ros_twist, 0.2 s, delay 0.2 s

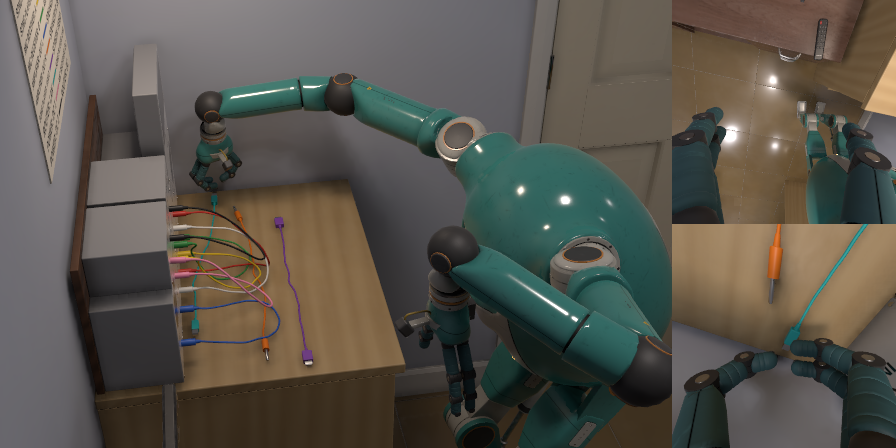R 528 -640 60, -2 -19 -98, 97 25 -7, 12, tips 0 -15 129, 12 14 131, -12 14 131. L 366 311 262, 0 0 -100, 0 -100 0, 126, tips 0 75 145, 12 -74 147, -12 -74 147. Base. Camera 847 1272 1305, -25 -77 -58, -95 31 -1

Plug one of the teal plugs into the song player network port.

right_twist: {linear: {x: 0.015, y: -0.005, z: -0.045}, angular: {x: 0.01, y: -0.22, z: -0.69}}
right_gripper: {position: 0.026}
right_thumb: {thumb_x: 0.000, thumb_y: -0.010, thumb_z: 0.000}
right_index: {index_x: 0.000, index_y: 0.010, index_z: 0.000}
right_middle: {middle_x: 0.000, middle_y: 0.015, middle_z: 0.000}
left_twist: {linear: {x: 0.000, y: 0.000, z: 0.000}, angular: {x: 0.00, y: 0.00, z: 0.00}}
left_gripper: {position: 0.126}
left_thumb: {thumb_x: 0.000, thumb_y: 0.000, thumb_z: 0.000}
left_index: {index_x: 0.000, index_y: 0.000, index_z: 0.000}
left_middle: {middle_x: 0.000, middle_y: 0.000, middle_z: 0.000}
cmd_vel: {linear: {x: 0.000, y: 0.000}, angular: {z: 0.00}}
